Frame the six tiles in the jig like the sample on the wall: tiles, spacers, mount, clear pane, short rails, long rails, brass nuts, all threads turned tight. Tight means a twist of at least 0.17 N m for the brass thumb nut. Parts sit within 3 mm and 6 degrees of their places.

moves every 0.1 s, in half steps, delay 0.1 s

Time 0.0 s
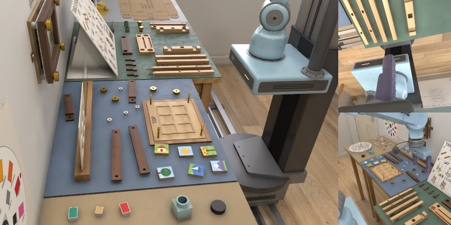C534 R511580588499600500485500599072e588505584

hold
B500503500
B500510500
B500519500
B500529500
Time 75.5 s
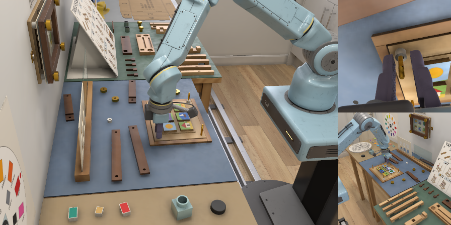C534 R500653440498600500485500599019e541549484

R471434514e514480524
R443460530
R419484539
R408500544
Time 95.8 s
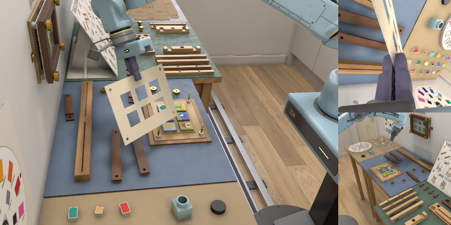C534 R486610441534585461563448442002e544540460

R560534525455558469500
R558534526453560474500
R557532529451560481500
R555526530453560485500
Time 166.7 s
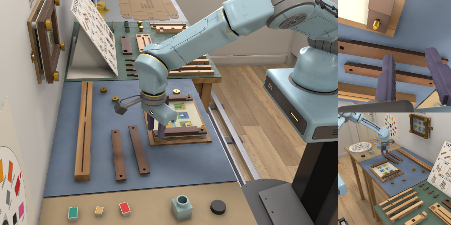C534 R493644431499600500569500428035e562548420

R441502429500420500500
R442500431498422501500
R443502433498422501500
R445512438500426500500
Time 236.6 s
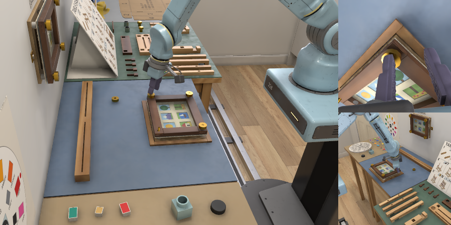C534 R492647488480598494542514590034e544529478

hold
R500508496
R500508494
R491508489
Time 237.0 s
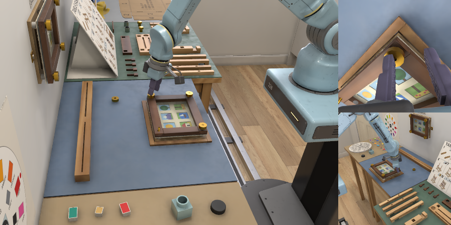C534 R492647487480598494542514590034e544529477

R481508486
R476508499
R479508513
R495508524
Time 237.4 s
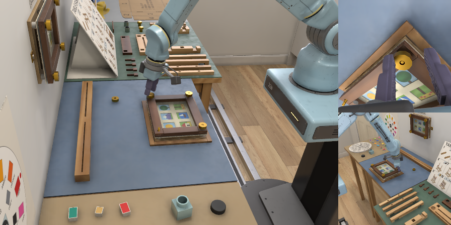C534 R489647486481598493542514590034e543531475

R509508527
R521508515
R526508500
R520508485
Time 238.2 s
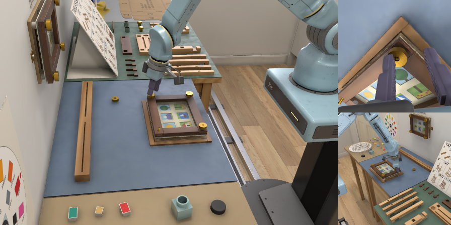C534 R491647486480598494542514590034e543530476

R479508513
R494508522
R507508527
R521508515
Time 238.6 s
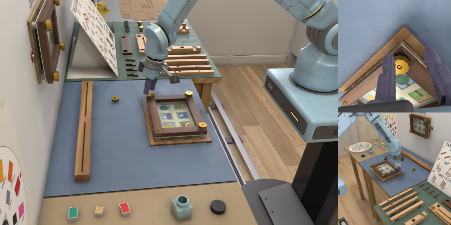C534 R488647488480598493542515590034e542531476

R527508502
R520508485
R509508475
R494508474
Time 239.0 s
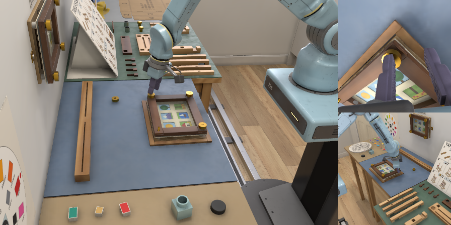C534 R492647488480598494542514590034e543529478

R482508481
R478508498
R480508510
R488502513
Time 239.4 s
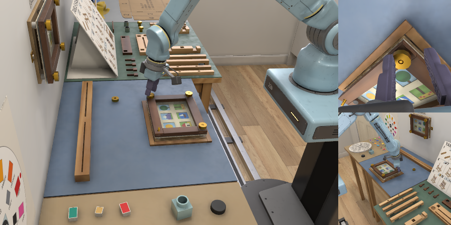C534 R489647486481598493542514590034e543531475

R494496507501500497497
R506496487507500480500e499516451
R516500470512500465497e496532420
R513506478511500474500e494530442
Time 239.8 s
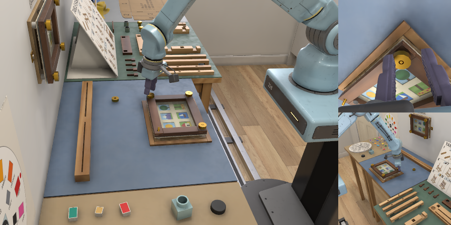C534 R489647485491599496543508590031e542533471

R504512494
R501514504
R501512502500500500487
hold
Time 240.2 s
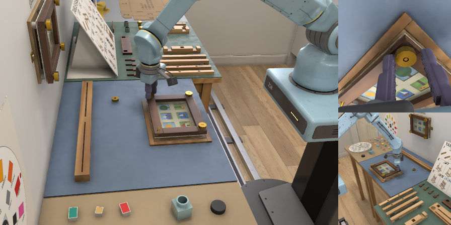C534 R490649484499600499543501590029e541537464

R501502502
hold
hold
R500502500500500500490
hold
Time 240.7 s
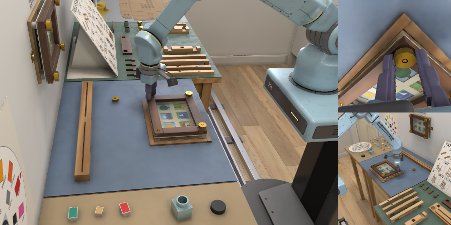C534 R491650484499600500543501590024e541538464

hold
R499502503500526500500
R497502503500552500500
R496502506500568500500
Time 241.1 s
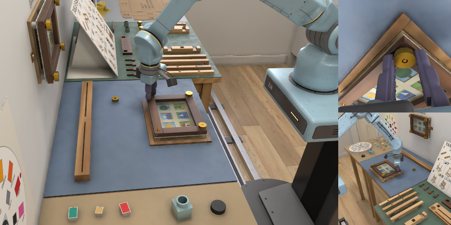C534 R490650484499600500550501587024e541538463

R494502507500570500500
R496502506500556500500
R497502503500534500500
R499502503500518500500
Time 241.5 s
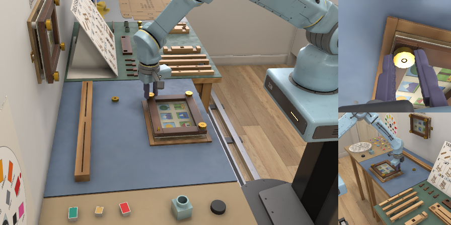C534 R490650485499600499583501555023e541541458

R499502503500508500500
hold
hold
R498502501500502500510
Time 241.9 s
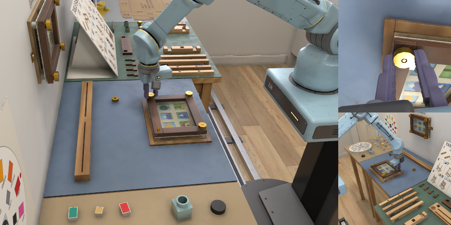C534 R489650485499600499587501549023e541542457

R497502499500502500508
hold
R499500498500500500500
hold
hold
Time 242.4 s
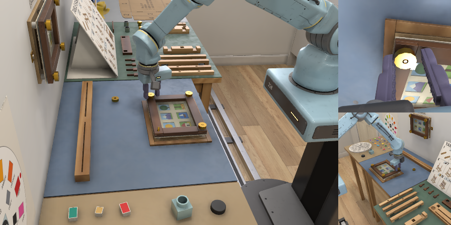C534 R489650485499600500588501548031e541542457

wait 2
R500486500
R498472501500498500503
R488460503500492500500
R471460503500480500500
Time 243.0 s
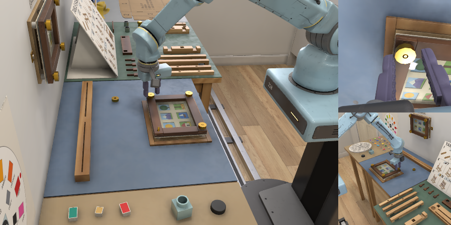C534 R489647485499600500587501549033e542540457

R441474509500460500500
R416492510500444500500
R404504513500436500500
R408508511500436500500
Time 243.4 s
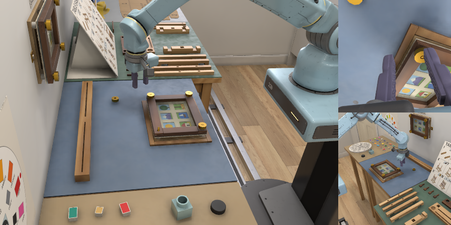C534 R477641486499600500570501571034e539542463

R428524510500452500500
R451540507498466501500
R473544502499482503500
R489538500501494502500
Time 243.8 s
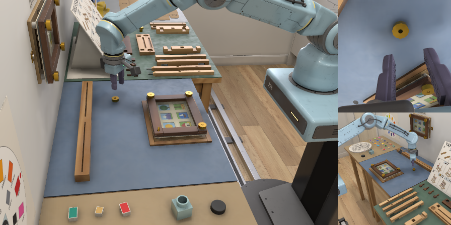C534 R461646489500600500539500592034e531556472

R497522499
hold
R501500502498500501500
R500500500
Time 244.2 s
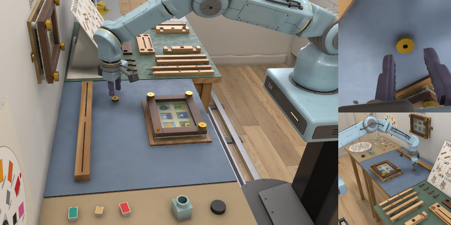C534 R460651489499600500536500593034e530561473

hold
R500502500
R500518500
R500536500
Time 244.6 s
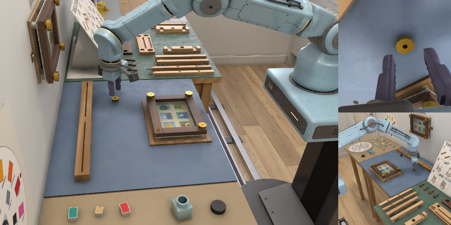C534 R460651489499600499536501593034e530561473

R500538500503500501500e494528491
R500526500e494522491
R500512500e499510496
R501504504
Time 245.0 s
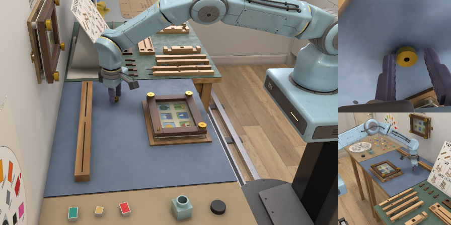C534 R460658489499600500536500593034e529566472

hold
hold
hold
R500500500500500500487
hold
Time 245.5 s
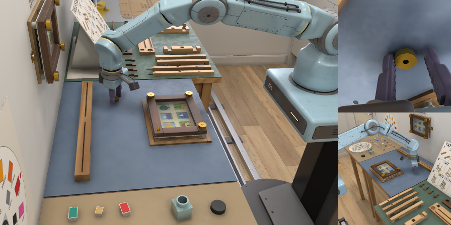C534 R460658489499600500536500593034e529566472

hold
hold
R500500500500500500494
hold
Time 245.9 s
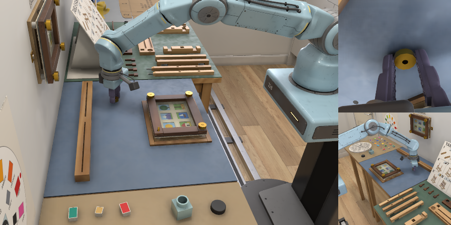C534 R460658489499600500536500593024e529566472

hold
hold
R502468499500498500500
R504436494500496500500
R516420481500488500500
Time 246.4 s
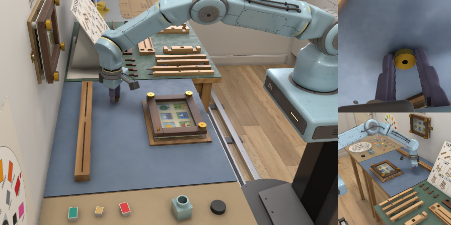C534 R460656489499600500536500593024e529564472

R528428467499478498500
R545442445499466498500
R558462431500456500500
R565482420500450500500
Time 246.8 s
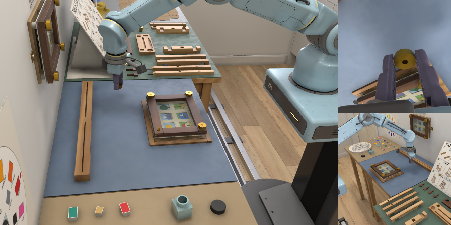C534 R466641482499600500520501598024e535548468

R567494419500448500500
R570500416500446500500
R568500418502448499500
R568500418502448499500
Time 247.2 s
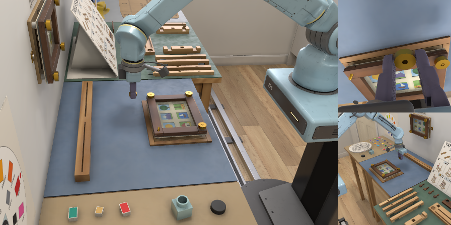C534 R481639464498600500481500598024e544535460

R568498418500446500500e537468463
R567500419500448500500
R561506426500454500500
R539518452500470500500
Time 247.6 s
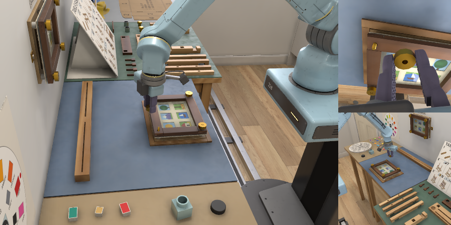C534 R496639446498600500443499582024e552528452

R520526479499486498500
R506520493
R500506500500500500500
hold
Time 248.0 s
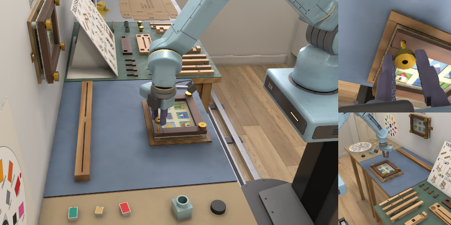C534 R501643439499600500432500573024e552529449

hold
R500500500
R500504500
R500510500
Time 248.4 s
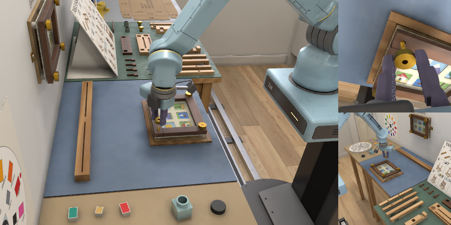C534 R501643439499600500432499573024e552529449

R500512500
R500510500
R500510500
R500512500
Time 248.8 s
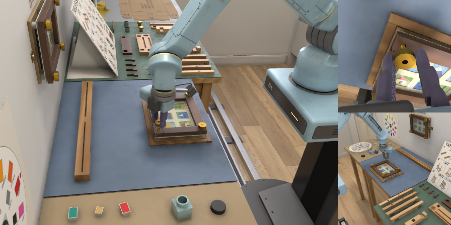C534 R501645439499600500432499573024e552531449

R500512500
R500512500
R500510500501498502500
R500510500
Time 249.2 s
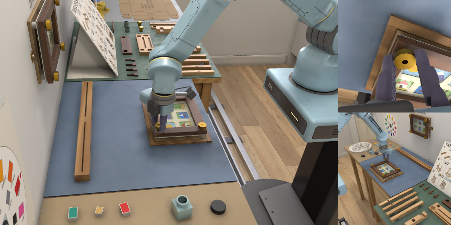C534 R501648439499600500432499573024e550532448

hold
hold
hold
R497500499499524498500
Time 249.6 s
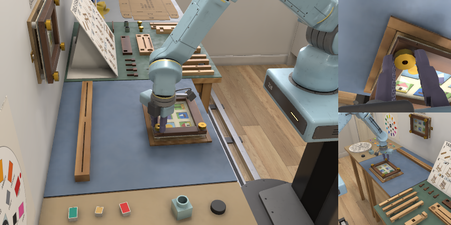C534 R501649439498600500431498573024e550533448

R495500498499550496500
R492500497499570498500
R492500497500586500500
R490500497500594500500
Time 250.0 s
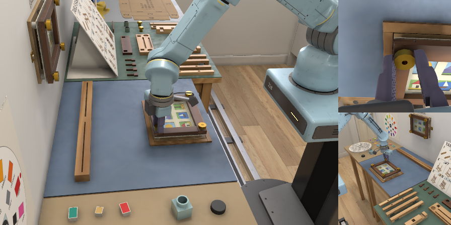C534 R500649438499600500466500594023e551535445

R489500500500596500500
R490500502500598500500
R491500504500596500500e514522460
R491500504500596500500e516524459
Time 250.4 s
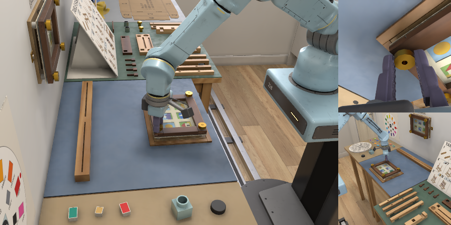C534 R498649438499600499538501593023e553538437

R491500506500592500500e514524464
R494500507500580500500
R496500506500568500500
R496500506500548500500
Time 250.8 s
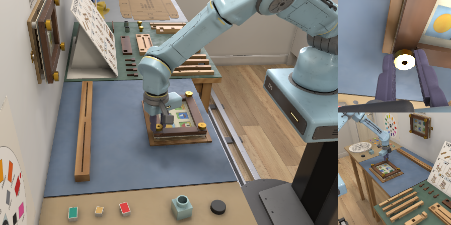C534 R497649440499600499586501551023e556543429

R497500503500530500511
R498500501500516500500
R497498499
R499492498
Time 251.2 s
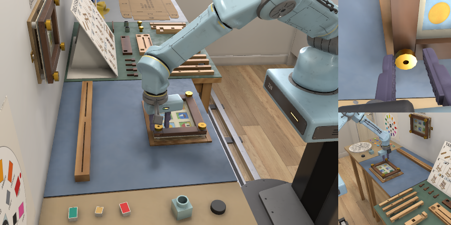C534 R496649440499600499595501531034e557545427

R499486503501498504500
R502486514510498520500
R504488526516500534500
R506494519512500525500
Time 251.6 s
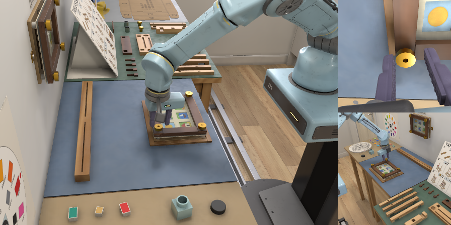C534 R496646442490599504594509532034e560543426

R503500507506500509500
R501506502
R503508501
R501508504
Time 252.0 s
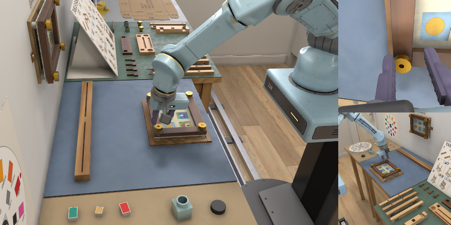C534 R497647444482598508593514533034e563541423

R502508506
R512508508
R522508511
R524508497
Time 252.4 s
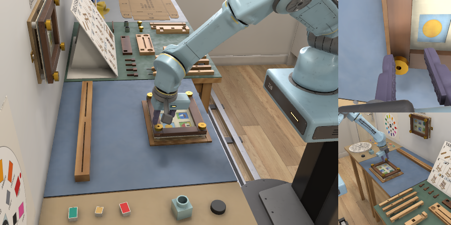C534 R498647445482598507593515533034e563540424

R519508482
R503508475
R488508475
R478508487
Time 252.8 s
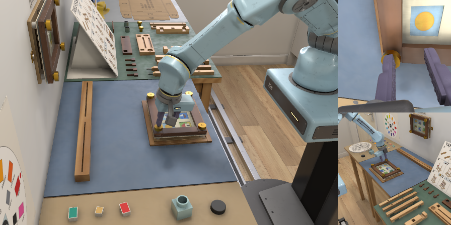C534 R500647442482598508593515532034e565540422

R474508504
R483508518
R495508526
R512508523
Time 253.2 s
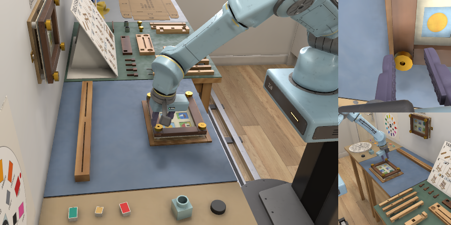C534 R497647443482598507593515533034e563542422

R522508513
R526508496
R519508482
R505508474
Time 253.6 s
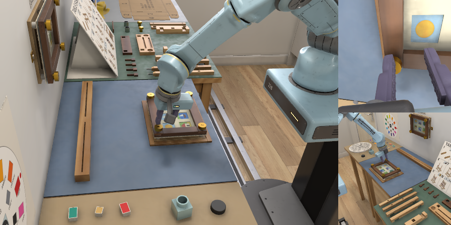C534 R500647444482598508593515532034e564539424

R488508475
R477508486
R474508504
R483508518
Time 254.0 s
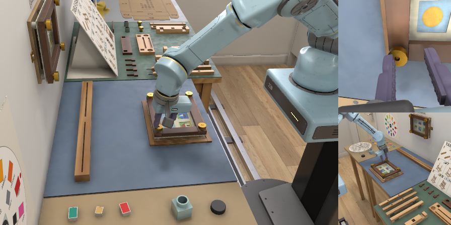C534 R498647441482598508593514533034e565541421

R495508526
R513508523
R522508513
R524508497e512500487
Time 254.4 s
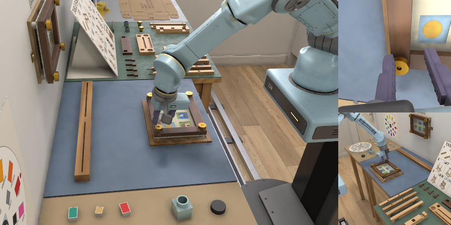C534 R498647445482598507593515533034e563540424

R519508482
R505508474
R490508474
R478508487
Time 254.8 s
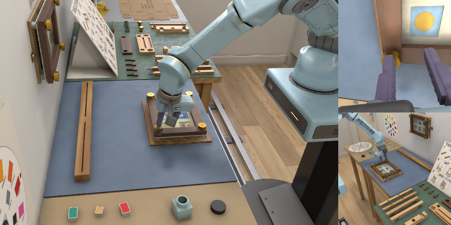C534 R500647442482598508593515532034e565540421

R474508504
R481508518
R495508526
R513508523
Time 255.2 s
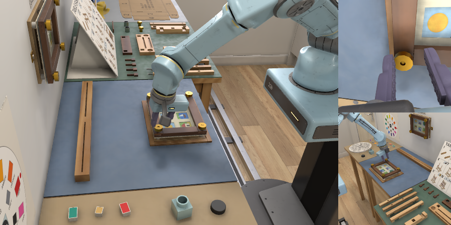C534 R497647443482598507593515533034e563542422

R524508512
R524508497
R519508482
R505508474
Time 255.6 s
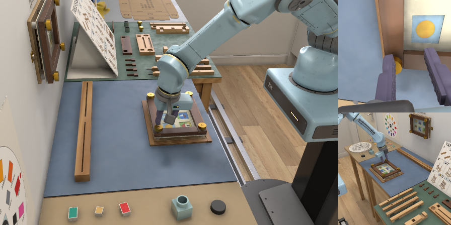C534 R500647444482598508593515532034e564540423

R490508474
R478508487
R474508504
R481508518
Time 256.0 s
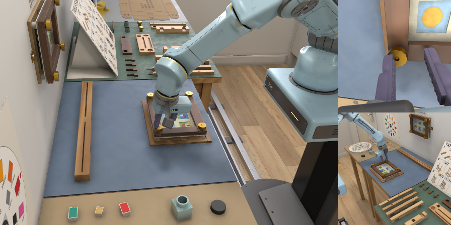C534 R498647441482598508593514533034e565542421

R495508526
R513508521
R522508513
R524508497
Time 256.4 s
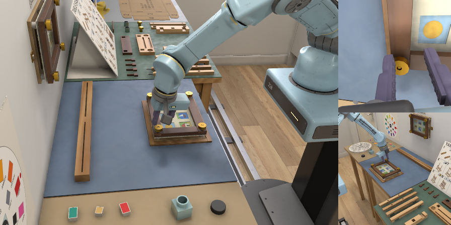C534 R498647445482598507593515533034e563541423

R519508482
R505508476
R491508478
R488508486
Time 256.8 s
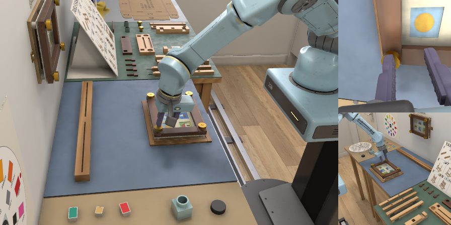C534 R500647442482598508593515532034e565540422

hold
hold
hold
R487506499
